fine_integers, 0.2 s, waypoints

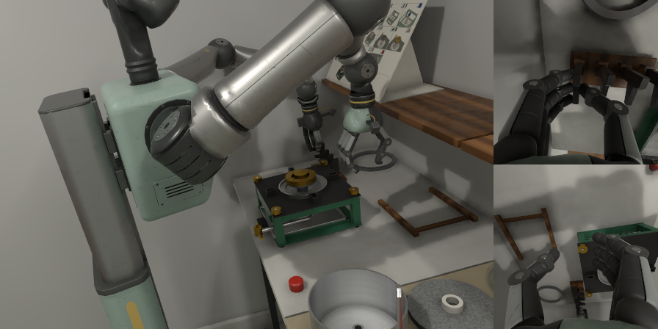R 523 -113 1022, -1 0 -100, -96 27 1, 51, tips 0 -35 145, 23 33 146, 0 34 147, -23 33 147. L 655 357 888, 10 5 -99, -23 -97 -7, 4, tips 0 13 144, 23 -10 146, 0 -9 147, -23 -9 147. Base. Camera -45 -879 1448, 29 88 -38, 91 -38 -17
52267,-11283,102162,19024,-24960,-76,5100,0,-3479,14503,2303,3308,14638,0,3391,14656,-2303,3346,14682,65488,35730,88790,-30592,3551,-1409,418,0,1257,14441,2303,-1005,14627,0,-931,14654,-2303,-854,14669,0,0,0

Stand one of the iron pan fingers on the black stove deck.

52211,-11293,102190,19027,-24963,-72,5161,0,-3515,14507,2303,3301,14713,0,3358,14651,-2303,3361,14606,64516,34758,92760,-30277,2070,-1556,0,0,-1062,13226,2303,213,14120,0,278,14183,-2303,364,14117,8,8,-1
